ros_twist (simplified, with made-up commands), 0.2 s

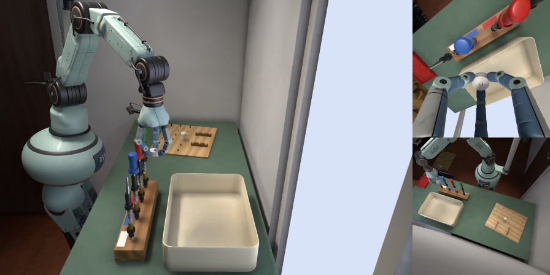R 395 -383 322, 0 0 -100, 86 51 0, 27, tips 0 -21 146, 18 10 146, -19 11 146. Base. Camera 525 -1290 776, 3 91 -41, 100 -2 3

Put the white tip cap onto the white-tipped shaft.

twist: {linear: {x: -0.105, y: -0.206, z: -0.018}, angular: {x: 0.00, y: 0.00, z: 0.00}}
gripper: {position: 0.012}
thumb: {thumb_x: 0.000, thumb_y: 0.000, thumb_z: 0.000}
index: {index_x: 0.004, index_y: 0.004, index_z: 0.005}
middle: {middle_x: 0.000, middle_y: 0.000, middle_z: 0.000}
cmd_vel: {linear: {x: 0.000, y: 0.000}, angular: {z: 0.00}}
